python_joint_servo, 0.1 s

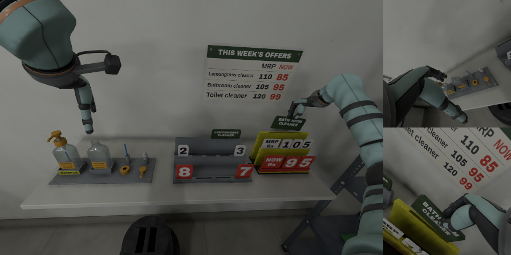R joints 20 86 24 62 104 -96 28, 435 -697 224, 7 8 -99, 91 -41 3, 0, tips 12 31 104, 17 44 105, 3 45 105. L joints 135 46 -91 93 -113 94 -132, 498 9 338, 0 0 -100, -100 0 0, 81, tips 13 10 103, 18 -89 104, 3 -90 105. Torso joints 244. Base. Camera 142 -46 506, 74 -42 -53, -46 -88 6
right.servo_j([0.351, 1.493, 0.415, 1.089, 1.808, -1.676, 0.496])
right.gripper.move(0.000)
right.move_thumb(0.012, 0.031, 0.104)
right.move_index(0.017, 0.044, 0.105)
right.move_middle(0.003, 0.045, 0.105)
left.servo_j([2.361, 0.810, -1.583, 1.626, -1.967, 1.632, -2.312])
left.gripper.move(0.081)
left.move_thumb(0.013, 0.010, 0.103)
left.move_index(0.018, -0.089, 0.104)
left.move_middle(0.003, -0.090, 0.105)
torso.move(0.244)
base.move(0.000, 0.000, 0.000)

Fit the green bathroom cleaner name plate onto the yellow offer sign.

right.servo_j([0.354, 1.488, 0.414, 1.085, 1.809, -1.674, 0.490])
right.move_thumb(0.013, 0.043, 0.100)
right.move_index(0.017, 0.036, 0.102)
right.move_middle(0.003, 0.041, 0.103)
